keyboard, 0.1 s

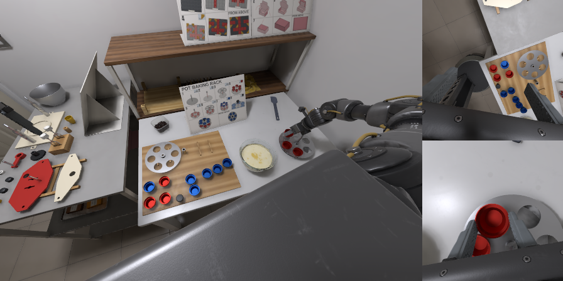R 478 676 546, -15 94 32, 90 -1 44, 51. L -449 270 166, 0 100 0, 31 0 95, 110. Base. Head -26 54. Camera 1512, 0 81 58, 100 0 0

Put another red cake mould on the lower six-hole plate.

R> f4 x11
